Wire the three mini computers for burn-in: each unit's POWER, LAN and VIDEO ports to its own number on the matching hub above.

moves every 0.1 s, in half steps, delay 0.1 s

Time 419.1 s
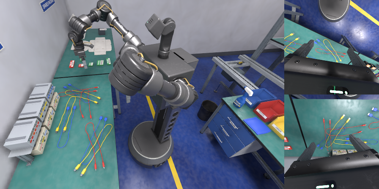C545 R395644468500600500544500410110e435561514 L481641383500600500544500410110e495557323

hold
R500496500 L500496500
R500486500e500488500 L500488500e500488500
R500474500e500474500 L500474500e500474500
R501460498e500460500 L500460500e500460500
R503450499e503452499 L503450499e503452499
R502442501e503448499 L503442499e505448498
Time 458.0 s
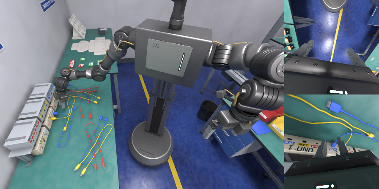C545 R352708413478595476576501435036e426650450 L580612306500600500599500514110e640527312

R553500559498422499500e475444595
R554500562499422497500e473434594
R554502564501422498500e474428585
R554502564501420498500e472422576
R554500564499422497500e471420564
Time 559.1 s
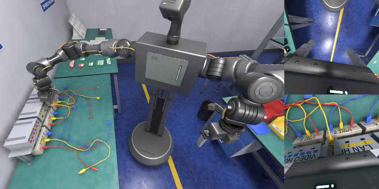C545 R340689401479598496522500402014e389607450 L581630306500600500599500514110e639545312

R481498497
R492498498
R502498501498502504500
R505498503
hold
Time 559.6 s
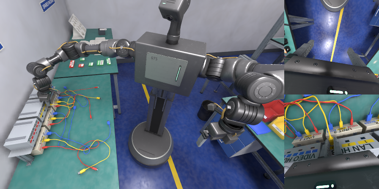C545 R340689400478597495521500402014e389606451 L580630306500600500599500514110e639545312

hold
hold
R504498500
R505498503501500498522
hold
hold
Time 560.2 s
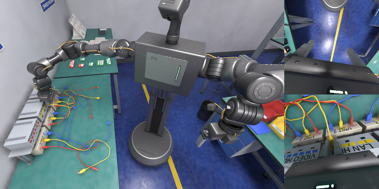C545 R340689400477597495521500402014e389606452 L580630306500600500599500514110e639545312

hold
R501500498
hold
R501494498
R506480501
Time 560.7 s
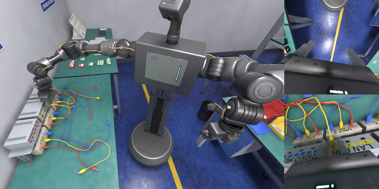C545 R341689401478597495521500402036e389606452 L580630306500600500599500514110e639545312

R514470503499490502500
R521474507500476504500
R525482508501456507500
R523490508500438509500
R520492506502428510500
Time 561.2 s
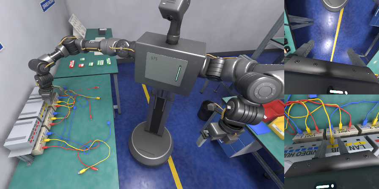C545 R344684401476597492536501407036e389599457 L580630306500600500599500514110e639545312

R519496507505424512500
R517498507507422513500
R517498507507422513500
R517498507510424512500e507474517
R516500508511426513500e505482512
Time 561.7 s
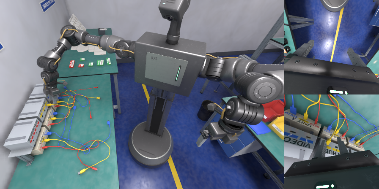C545 R349683403476595481584510446036e391586463 L580630306500600500599500514110e639545312

R514502507514426512500
R514502512516426513500
R515502510517426511500
R515502510517426511500
R515502510518428509500
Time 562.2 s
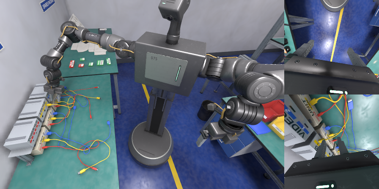C545 R352684405479595478597523507036e392582465 L580630306500600500599500514110e639545312

R515502510520430510500
R514502512520430508500
R514504512520428508500
R514502512521428507500
R516502513521428507500
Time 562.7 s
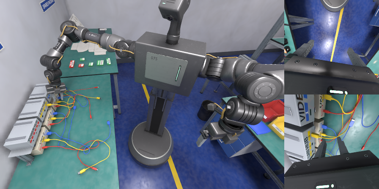C545 R356685408485597483568523570036e392582464 L580630306500600500599500514110e639545312

R514502512521426507500
R514502512522424505500
R514502512523426503500
R516502513521424502500
R516504513520424501500
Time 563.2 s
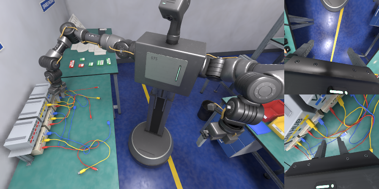C545 R359685411488599492518510598036e391584463 L580630306500600500599500514110e639545312

R513504514520424501500
R514502512519424499500
R514502512518424496500
R514504512516424495500
R514504512516424495500
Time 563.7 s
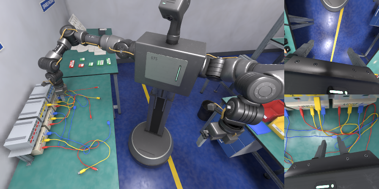C545 R363686414490600501456494589036e391587461 L580630306500600500599500514110e639545312

R514506512514424494500
R515506510513424493500
R514508512509424491500
R515510510507426490500
R512514511508424489500
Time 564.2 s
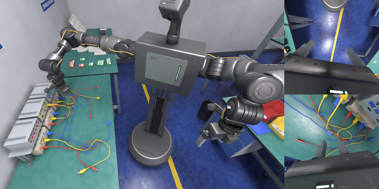C545 R366687416493599507410490543036e390589461 L580630306500600500599500514110e639545312

R512520506506424488500
R510530507504432488500
R510540507503444490500
R508552506501464494500
R504560502499482497500
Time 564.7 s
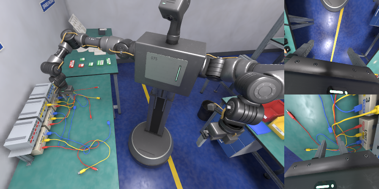C545 R369693418497600509401499486036e390593460 L580630306500600500599500514110e639545312

R500566500
R501568498
R500554500
R500530500
R500508500
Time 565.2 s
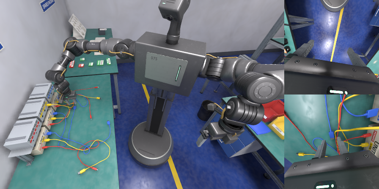C545 R370708419498600508402500478036e391605459 L580630306500600500599500514110e639545312

hold
hold
hold
hold
R500476500
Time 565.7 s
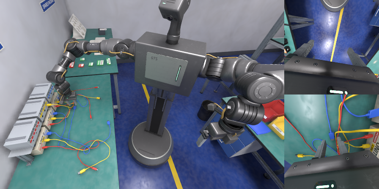C545 R370709419498600508402500478036e391606459 L580630306500600500599500514110e639545312

R500454500
R499438502
R502442501
R502460501
hold
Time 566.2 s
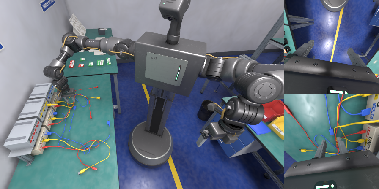C545 R370698419498600508402499478036e390598460 L580630306500600500599500514110e639545312

hold
hold
hold
R500500500500500500471
hold
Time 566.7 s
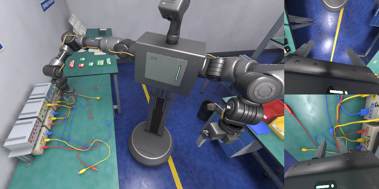C545 R370698419498600508402500478036e390596460 L580630306500600500599500514110e639545312

hold
hold
hold
hold
R502498501
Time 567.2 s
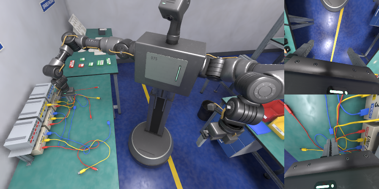C545 R369698419498600508402500478003e390596460 L580630306500600500599500514110e639545312

R506502505500502500500
R511504510
R510506507500502500500
R504506502500502500500
R500524500
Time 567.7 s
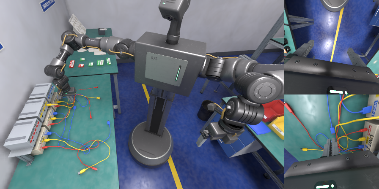C545 R371698420498600508402500480003e390594461 L580630306500600500599500514110e639545312

R500546500
R502560501
R498562499
R498562499
R500558500
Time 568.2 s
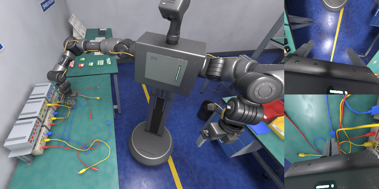C545 R371710420499600509402500480003e391604460 L580630306500600500599500514110e639545312

R502544501
R500528500
R496514498
R494504499
R494500499
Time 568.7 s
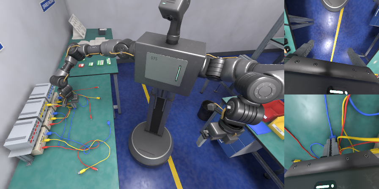C545 R370719420498600508402500480003e392613458 L580630306500600500599500514110e639545312

R494500499
R496500498
hold
hold
R500500500500500500519
hold
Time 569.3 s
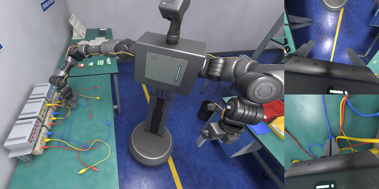C545 R369719420498600508402500480003e392614458 L580630306500600500599500514110e639545312

hold
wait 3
R500498500
R498498499
R498502499
R498508499
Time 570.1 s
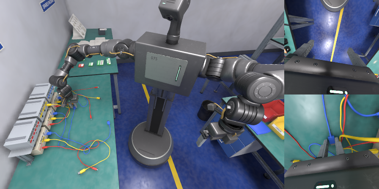C545 R369719420498600509402500480022e392614458 L580630306500600500599500514110e639545312

R500510500
R500508500
R500504500
hold
hold
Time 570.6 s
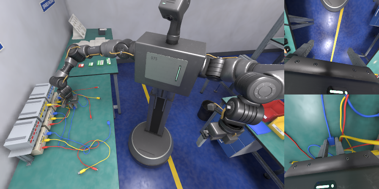C545 R369720419498600508402500480022e392615457 L580630306500600500599500514110e639545312

R500500500500500500478
hold
hold
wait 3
R500498500
R500492500
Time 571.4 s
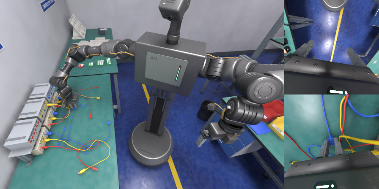C545 R369720419498600509402500480019e392615457 L580630306500600500599500514110e639545312

R500484500
R500478500
R502476501
R502484501
hold
